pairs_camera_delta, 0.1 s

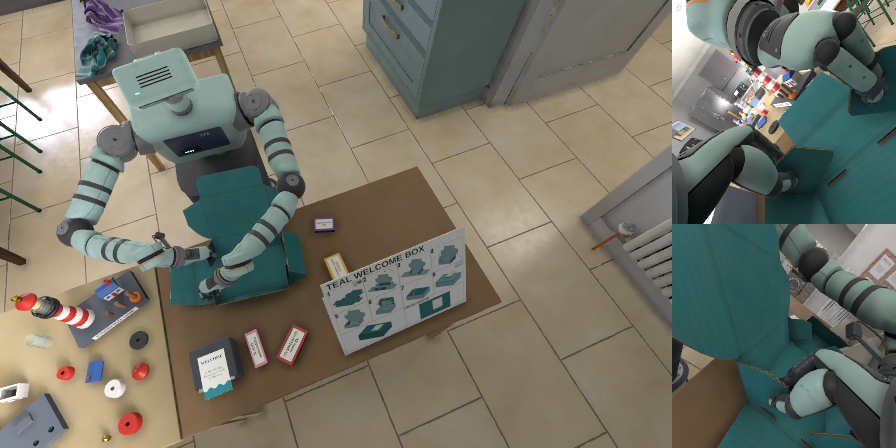R -417 110 1121, 4 30 95, 97 -22 3, 0, tips 14 33 104, 18 43 106, 4 43 105. L -384 220 1069, -10 56 82, 93 -24 27, 0, tips 12 -31 104, 17 -41 105, 3 -42 105. Base. Camera 1878, -4 -45 -89

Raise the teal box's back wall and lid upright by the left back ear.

R: position x=+0 y=+20 z=-9 rotation rx=-0.5 ry=-2.2 rz=-3.7 thumb thumb_x=+2 thumb_y=+19 thumb_z=-8 index index_x=-2 index_y=-15 index_z=-7 middle middle_x=+0 middle_y=-4 middle_z=-2 | L: position x=+4 y=+8 z=-1 rotation rx=-2.4 ry=-1.9 rz=-5.9 thumb thumb_x=+3 thumb_y=-19 thumb_z=-8 index index_x=-1 index_y=+12 index_z=-6 middle middle_x=+1 middle_y=+7 middle_z=-3 | base forward=+0 left=+0 turn_left=+0.0
